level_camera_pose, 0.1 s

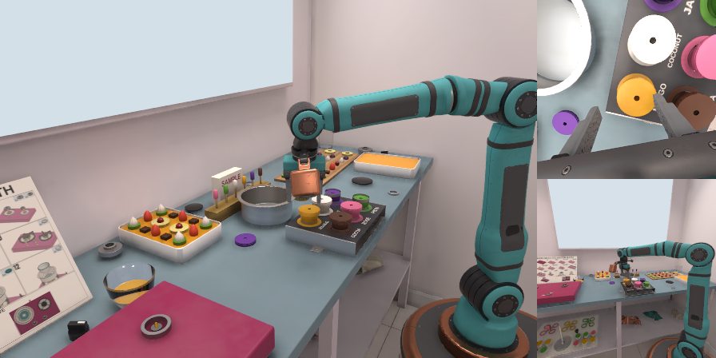R 91 405 980, 1 99 12, 99 0 -10, 71. Base. Camera 524, -1 33 94, 100 2 0
R523601495501599512599500490071 B500500500

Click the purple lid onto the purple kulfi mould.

R508601492502600508597500475071
